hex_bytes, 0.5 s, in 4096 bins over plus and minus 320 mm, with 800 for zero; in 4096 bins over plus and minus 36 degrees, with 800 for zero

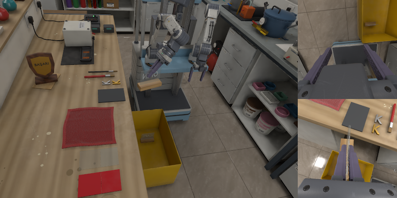R 58 609 833, -57 77 -28, -45 0 89, 5. L 411 826 1111, 0 100 0, -98 0 -20, 80. Camera 1607, 7 68 73, 100 -9 0

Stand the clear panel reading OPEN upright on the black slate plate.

AC489B9A786B808770FFA800800800800800800000
